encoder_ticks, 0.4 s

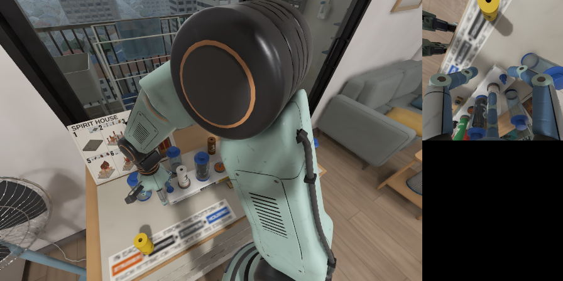R joints -18 15 121 -2 39 23, 379 123 188, 0 0 -100, 100 -7 0, 62, tips 0 -38 146, 34 19 146, -34 19 147. Torso joints 305. Base. Camera 34 161 749, 56 -43 -71, -61 -79 0
1847,2213,3420,2021,2496,2315,62,0,-38,146,34,19,146,-34,19,147,305,0,0,2048

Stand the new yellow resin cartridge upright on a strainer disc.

1674,2243,3445,1991,2449,2514,62,0,-39,146,34,19,146,-34,19,147,305,0,0,2048
